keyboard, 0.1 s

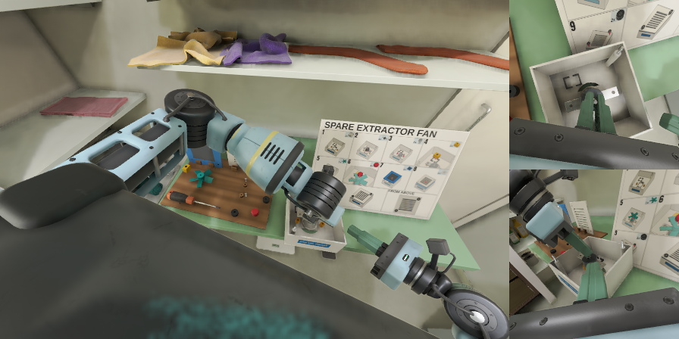R 261 441 179, -58 26 77, 80 1 60, 0. L 183 465 249, 27 91 32, 77 -1 -64, 5. Base. Camera 1418, 0 74 67, 100 0 0

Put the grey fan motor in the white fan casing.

L> f7 x5
